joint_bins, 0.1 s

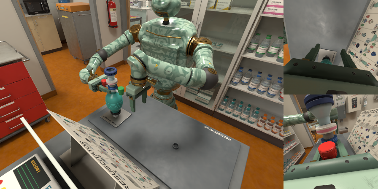R joints 70 29 -66 76 -44 61 -105, 559 5 206, -4 100 0, 100 4 0, 38. L joints 93 31 -70 86 133 -135 14, 550 174 193, 0 0 -100, 100 1 0, 69. Torso joints 288. Base. Camera 925 489 625, -62 -49 -61, -63 77 2

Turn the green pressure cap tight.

128 128 128 128 128 128 128 67 130 129 130 130 130 133 135 98 128 128 128 128
